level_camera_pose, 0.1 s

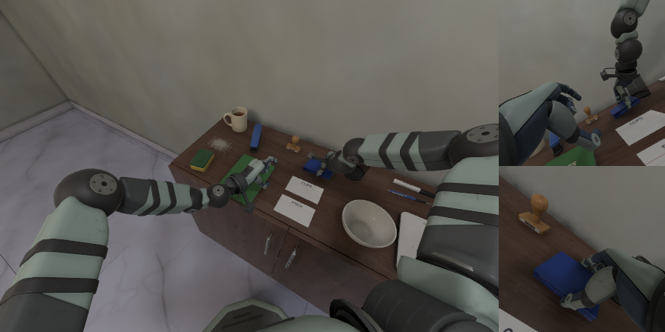R 287 587 500, -18 97 17, 56 -4 83, 64, tips 11 0 104, 17 77 107, 4 76 105, -10 75 102. L 75 501 401, 71 62 32, -31 70 -65, 42, tips 13 -2 99, 13 -77 100, 5 -36 62, -8 -34 56. Camera 1395, 0 76 65, 100 0 0
R572647375482597517556496583064t500500500i500500500m500500500r500500500 L519625350571562532469570435042t500500500i500500500m500500500r500500500

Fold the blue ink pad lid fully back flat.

R574650377482597517556496582049t504546491i499479500m501485497r500495500 L511619349572562532469570435042t499500500
